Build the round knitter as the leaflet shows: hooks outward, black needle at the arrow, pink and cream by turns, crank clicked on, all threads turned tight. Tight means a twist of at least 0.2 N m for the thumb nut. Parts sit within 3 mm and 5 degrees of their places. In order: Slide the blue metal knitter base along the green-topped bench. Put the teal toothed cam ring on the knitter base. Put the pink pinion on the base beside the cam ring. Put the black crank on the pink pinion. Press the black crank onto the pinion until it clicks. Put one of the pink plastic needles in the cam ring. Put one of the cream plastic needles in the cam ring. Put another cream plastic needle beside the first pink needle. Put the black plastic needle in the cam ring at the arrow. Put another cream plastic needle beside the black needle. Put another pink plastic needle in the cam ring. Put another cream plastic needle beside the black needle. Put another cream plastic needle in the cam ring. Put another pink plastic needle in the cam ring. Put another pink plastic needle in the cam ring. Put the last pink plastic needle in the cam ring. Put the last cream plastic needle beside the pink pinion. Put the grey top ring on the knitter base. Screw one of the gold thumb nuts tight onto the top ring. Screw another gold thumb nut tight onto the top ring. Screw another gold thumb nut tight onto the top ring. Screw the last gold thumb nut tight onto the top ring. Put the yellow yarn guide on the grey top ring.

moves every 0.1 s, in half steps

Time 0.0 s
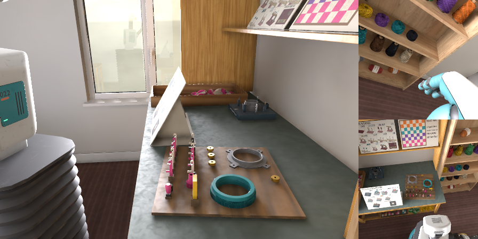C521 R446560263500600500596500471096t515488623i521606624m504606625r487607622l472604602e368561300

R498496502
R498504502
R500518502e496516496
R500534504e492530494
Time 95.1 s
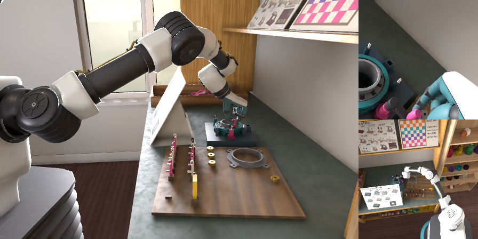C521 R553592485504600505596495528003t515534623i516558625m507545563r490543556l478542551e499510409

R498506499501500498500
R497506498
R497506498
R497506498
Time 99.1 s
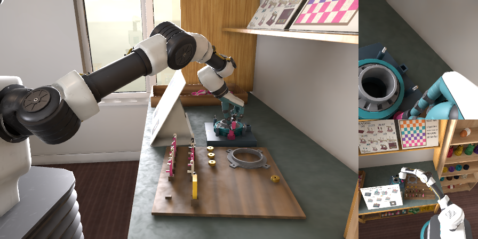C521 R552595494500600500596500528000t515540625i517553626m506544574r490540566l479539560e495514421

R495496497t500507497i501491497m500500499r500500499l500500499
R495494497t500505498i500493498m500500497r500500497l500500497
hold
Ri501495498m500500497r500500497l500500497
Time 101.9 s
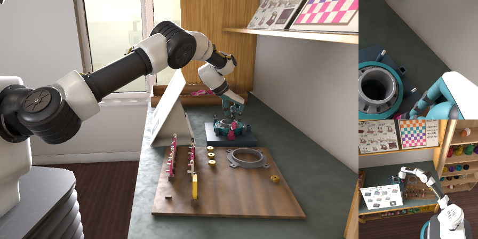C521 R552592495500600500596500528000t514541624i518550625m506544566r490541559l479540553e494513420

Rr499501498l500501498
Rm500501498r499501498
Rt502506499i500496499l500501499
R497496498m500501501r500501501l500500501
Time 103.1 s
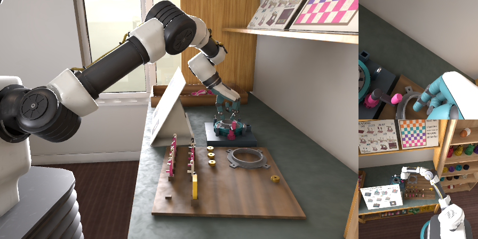C521 R544584476500600501599500484009t515529624i516564626m507544572r490540563l478539557e494503410

R439498402497570501500t500501500r500500502l501500502
R431498404497570501500m500499501r500500502l500500502
R426498405499570502500
R420498406499570502500l500500501
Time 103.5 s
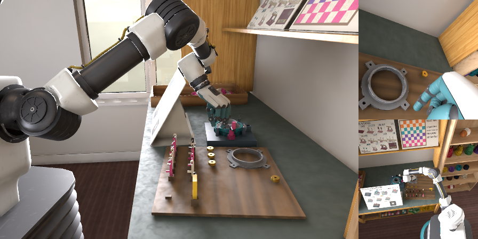C521 R533585461501600501585500447009t515530624i515564626m507544574r490540565l479539559e496500403

R417498411499570502500
R414498416496570502500
R409498420496570502500
R404498424498570503500
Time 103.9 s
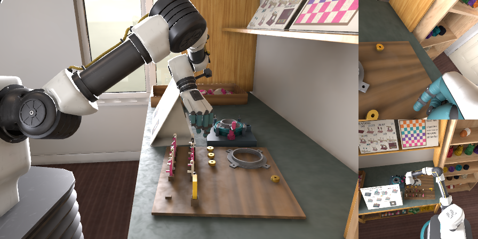C521 R516584442501600501547500412008t515530624i515564626m507543574r490540566l478539560e499501395

R399500428499570502500
R397504434499570502500
R402514442499566502500
R426544460498548503500
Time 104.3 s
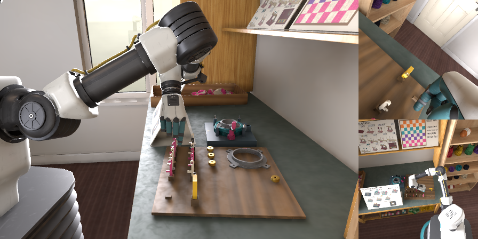C521 R497586430501600501504501400008t515530624i515564626m507543574r490540566l478539560e504508386

R457572477498528503500
R480578490499514502500
R492560497
R496530500
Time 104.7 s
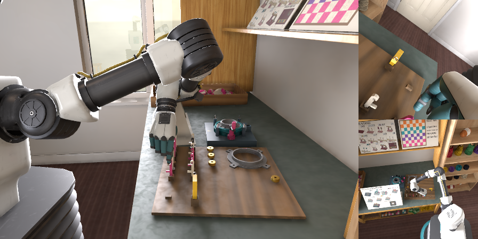C521 R492599427500600500491500400008t515530624i515564626m507543574r490540566l478539560e507514388

hold
R497498498
hold
hold
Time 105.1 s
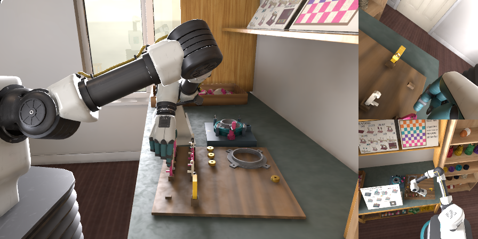C521 R492601427500600500491500400008t515530624i515564626m507543574r490540566l478539560e507515388

hold
hold
R499498502
hold
hold
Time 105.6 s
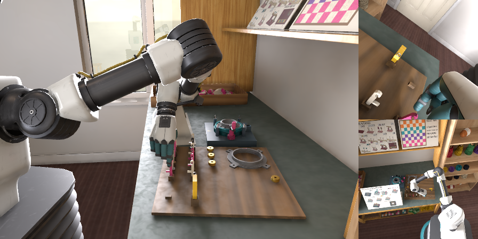C521 R492601427500600500491500400008t515530624i515564626m507543574r490540566l478539560e507514389

hold
Rt500504500i500496500
hold
Ri500496500
Rt500503500i501496500
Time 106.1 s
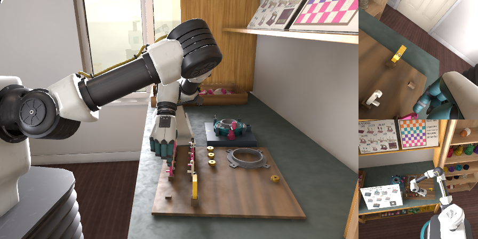C521 R492601427500600500491500400003t515534624i515561626m507543574r490540566l478539560e507514389

Rt500503500i501496500
Ri501496500
Rt500503500i500495500
Rt500503500i500495500
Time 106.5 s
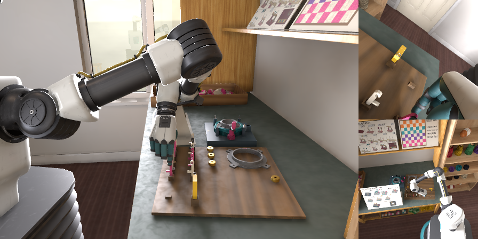C521 R492601427500600500491500400000t515537624i516556626m507543574r490540566l478539560e507514389

Rt500503500
Rt500501500i501497499
Rt500506498i501492497m500500499r500500499l500500499
Rt501510496i502488495m500500497r500500497l501500497
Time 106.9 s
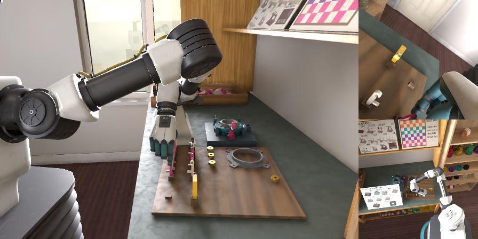C521 R492601427500600500491500400000t515537624i516554626m507543574r490540566l478539559e507514389

Rt501511496
Rt501512496i502489496m500500497r500500497l501501497
Rm500500497r500500497l501500498
Rm500500497l500500498
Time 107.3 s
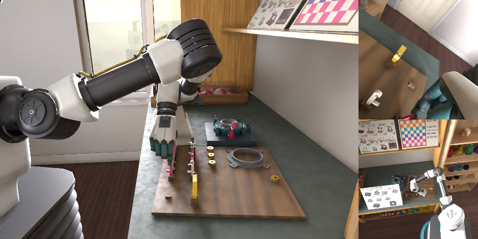C521 R492601427500600500491500400000t515538624i516553626m507543570r490540562l479540556e507514389

Ri502488496m500500497r500500497l500500498
hold
R497494498m500500497r500501497l500501498
R497490498
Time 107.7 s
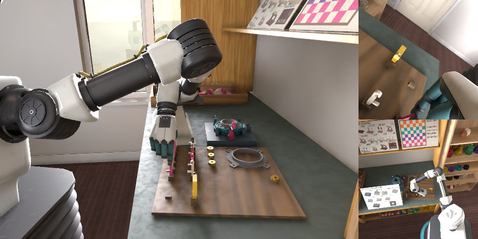C521 R492601427500600500491500400000t515538624i517553626m507544567r490541559l479540553e507514389

R498482499t502511496m500500497r500501498l500501498
R498478499
R498472499
R497468498m500501499r500501499l500501499
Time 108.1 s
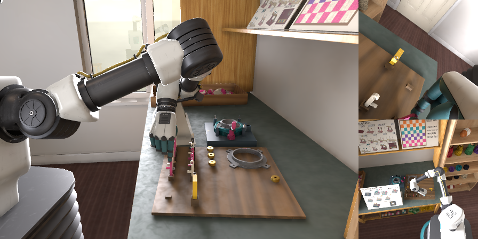C521 R492597427500600500491500400000t515538624i517553626m507544564r490541557l478541552e507514387

R498454499
R498432499
R501406503500498500500
R503386507500494500500
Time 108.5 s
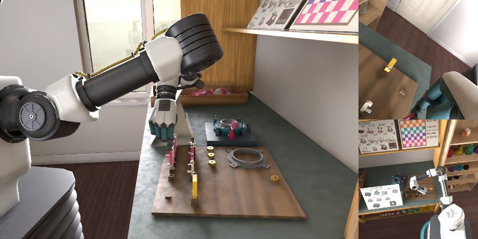C521 R492586427500600500491500400000t515539624i517553626m507545563r490542556l478542551e506511383

R520398525498478499500
R545432552498456499500
R569470578498436499500
R578490590498428499500
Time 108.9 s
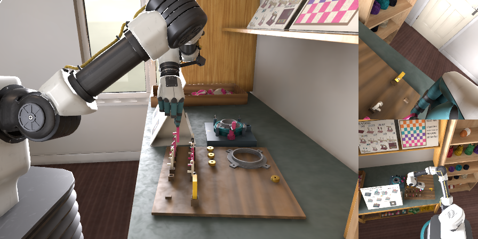C521 R500571436500600500516500401000t515539624i517553626m507545563r490542556l478542551e497497390

R582496591498426499500
R580498590499428497500
R582498591501426498500
R582498591501426498500
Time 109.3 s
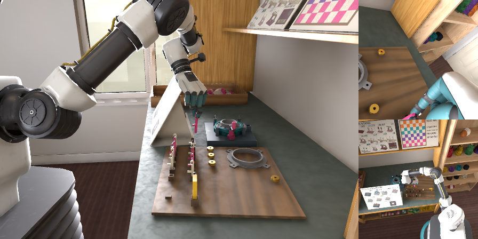C521 R516571454500600498560499420000t515539624i517553626m507545563r490542556l478542551e489492403

R580498590502426497500
R580498590500426496500
R579498591502426497500
R578496593502428497500
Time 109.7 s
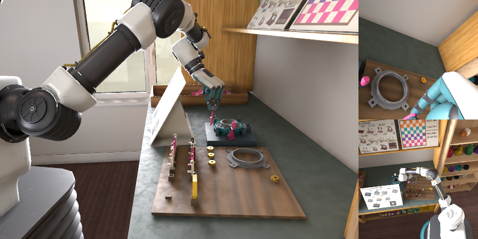C521 R531572471501600498590498457000t515539624i517553626m507545563r490542556l478542551e487495411

R579496596502428497500
R578498597502428497500t503510497r499501499
R576500596502430497500
R575500591505432496500
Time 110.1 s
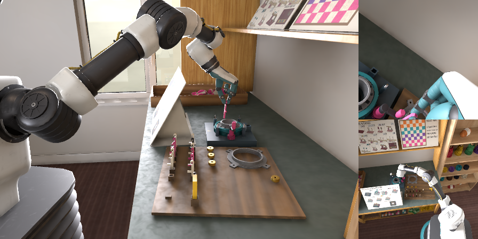C521 R547572490502600499600498503000t515538624i517553626m507545563r490543556l478542551e489503419

R569508582505438496500
R553538562504452498500
R535566542504468498500
R519576519504484498500
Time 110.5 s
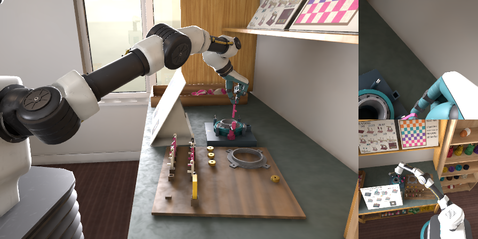C521 R557578504503600500593497536000t516538624i517553626m507545563r490543556l478542551e492517426

R507560504504494498500
R498532496
R496510495
hold
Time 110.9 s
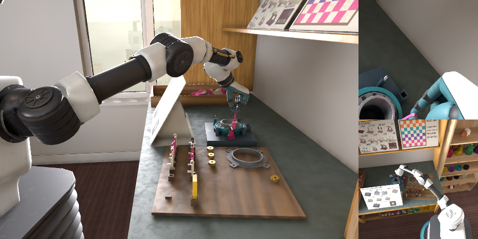C521 R559587505504600502592496538000t516538624i517553626m507545563r490543556l478542551e493521427

hold
hold
hold
hold
R496494495
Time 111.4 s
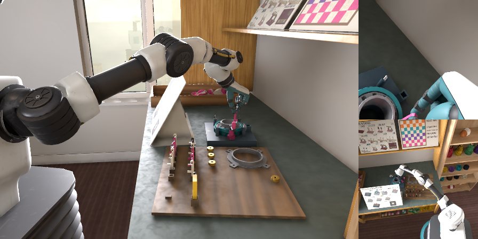C521 R559587505504600502592496538000t516538624i517553626m507545563r490543556l478542551e493521427

hold
R496496495
hold
hold
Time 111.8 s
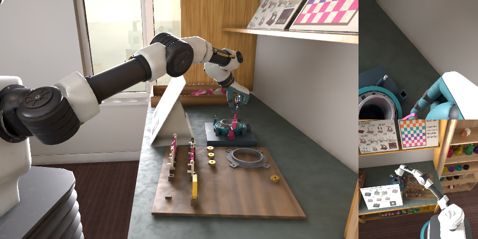C521 R559587505504600502592496538000t516538624i517553626m507545563r490543556l478542551e493521427

hold
R497498498502498497500
R496502500503494492500
R494504501503494492500
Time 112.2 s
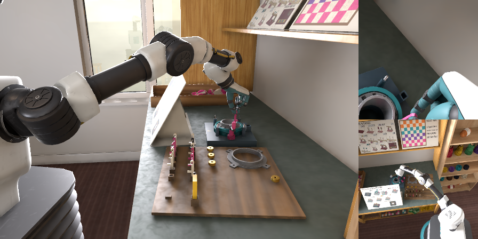C521 R559587505506600503592493540000t516538624i517553626m507545563r490543556l478542551e493520426

R493506500503496495500
R494506498
R495508497
R498508496
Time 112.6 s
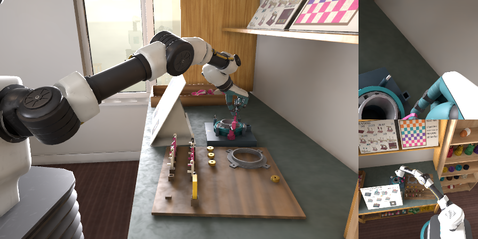C521 R558590505508600504591491541000t516538624i517553626m507545563r490543556l478542551e493520426

R498508496
R497508498
R497508498
R497508498
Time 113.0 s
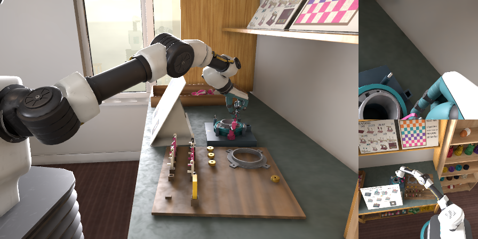C521 R559592505508600504591491541000t516538624i517553626m507545563r490543556l478542551e494521426

R497506498
R495506497
R495508497
R495508497
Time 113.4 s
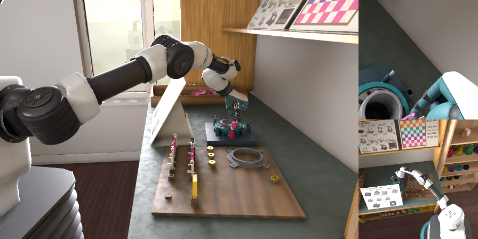C521 R558594505508600504591491541000t516538624i517553626m507545563r490543556l478542551e494522427

R497508498
R497504498
hold
hold
